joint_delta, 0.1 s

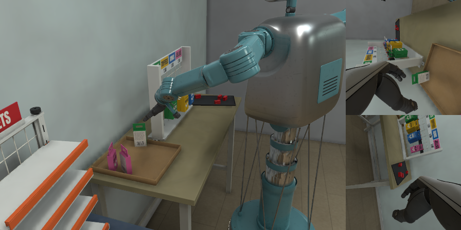R joints 39 101 -81 120 -37 -6 71, 358 -438 152, 44 -28 -85, 59 80 4, 24, tips 15 20 124, 15 74 126, 6 43 74. L joints 90 126 -113 116 -49 22 56, 296 552 221, 58 41 -71, -53 84 6, 67, tips 15 -6 125, 24 -88 126, 7 -88 126. Torso joints 375. Base. Camera -626 1159 703, 72 -57 -40, -63 -78 -4

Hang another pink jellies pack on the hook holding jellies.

Rt501500500i500500500m500500500 L462483507477517432562501t500500500i500500500m500500500
